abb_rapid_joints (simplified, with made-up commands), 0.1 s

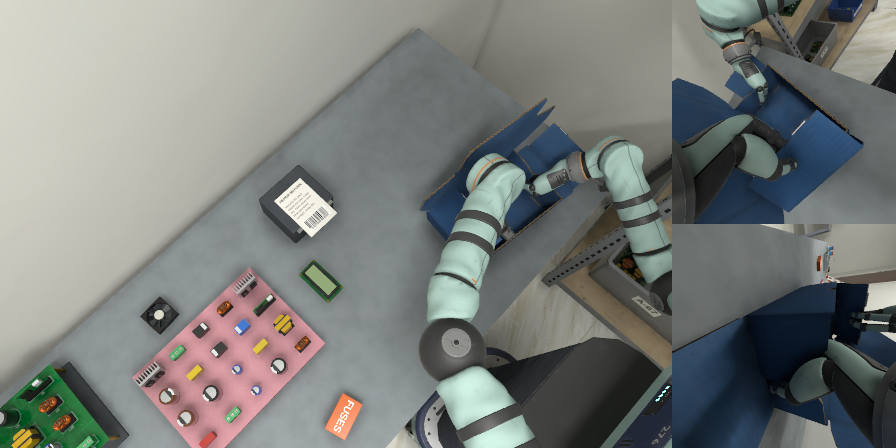R joints 10 13 25 100 86 -102 -79, 460 -334 21, 60 -7 -80, 11 99 -1, 0, tips 14 33 104, 18 42 105, 3 43 105. L joints 90 4 -75 55 110 -85 -4, 468 -133 131, 11 40 -91, 7 91 41, 0, tips 12 -33 104, 18 -44 105, 3 -44 105. Torso joints 293. Base. Camera 393 304 1096, 25 -23 -94, -69 -73 0
T_ROB_R: MoveAbsJ [9.8,13.1,25.0,99.5,86.1,-101.9,-79.0], v10, fine, tool0;
T_ROB_R: g_MoveTo 0.0;
T_ROB_R: Set_thumb [13.8,32.7,103.6];
T_ROB_R: Set_index [17.7,41.8,105.4];
T_ROB_R: Set_middle [3.1,43.1,105.0];
T_ROB_L: MoveAbsJ [89.8,3.5,-75.0,55.4,110.4,-85.0,-3.6], v10, fine, tool0;
T_ROB_L: g_MoveTo 0.0;
T_ROB_L: Set_thumb [12.2,-33.1,103.6];
T_ROB_L: Set_index [18.4,-43.5,105.0];
T_ROB_L: Set_middle [3.0,-44.4,105.4];
Set_torso [292.5];
Set_base [0.0,0.0,0.0];

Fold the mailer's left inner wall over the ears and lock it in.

T_ROB_R: MoveAbsJ [9.8,13.0,25.1,98.9,86.2,-101.8,-79.8], v30, fine, tool0;
T_ROB_R: Set_thumb [20.3,62.1,87.4];
T_ROB_R: Set_index [14.7,16.2,89.5];
T_ROB_R: Set_middle [3.3,40.2,103.7];
T_ROB_L: MoveAbsJ [90.1,0.7,-74.7,51.9,109.7,-84.1,-4.5], v150, fine, tool0;
T_ROB_L: g_MoveTo 0.3;
T_ROB_L: Set_thumb [15.2,-46.1,98.6];
T_ROB_L: Set_index [17.0,-33.9,100.7];
T_ROB_L: Set_middle [4.0,-37.4,102.4];
